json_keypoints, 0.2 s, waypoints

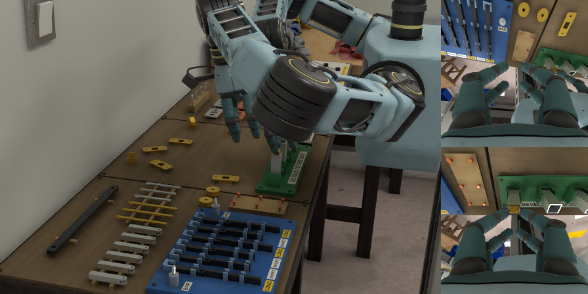R 265 84 104, -22 -1 -97, 1 -100 0, 16, tips 19 -16 131, 19 17 131, -19 9 128, -19 -10 128. L 319 216 172, -24 -5 -97, 20 -98 0, 18, tips 19 17 130, 19 -17 130, -19 -18 130, -19 17 130. Base. Camera 90 1297 573, 23 -90 -37, -97 -26 2
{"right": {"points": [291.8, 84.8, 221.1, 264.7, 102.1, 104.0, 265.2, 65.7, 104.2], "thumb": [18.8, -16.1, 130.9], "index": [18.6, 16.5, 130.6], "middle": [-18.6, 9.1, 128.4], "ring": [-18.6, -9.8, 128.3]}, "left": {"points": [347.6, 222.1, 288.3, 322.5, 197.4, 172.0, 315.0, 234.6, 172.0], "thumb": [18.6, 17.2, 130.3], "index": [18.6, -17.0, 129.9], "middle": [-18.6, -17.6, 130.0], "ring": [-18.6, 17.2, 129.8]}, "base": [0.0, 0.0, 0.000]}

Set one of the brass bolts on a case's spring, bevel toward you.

{"right": {"points": [293.7, 83.3, 254.5, 266.6, 103.8, 137.5, 267.0, 61.1, 137.7], "thumb": [18.8, -19.9, 131.0], "index": [18.6, 19.8, 130.6], "middle": [-18.6, 18.2, 130.5], "ring": [-18.6, -18.0, 130.4]}, "left": {"points": [381.1, 207.2, 279.7, 368.7, 171.6, 163.8, 344.3, 206.4, 163.5], "thumb": [18.6, 19.0, 131.4], "index": [18.6, -19.3, 131.2], "middle": [-18.6, -19.6, 130.9], "ring": [-18.6, 19.3, 131.0]}}
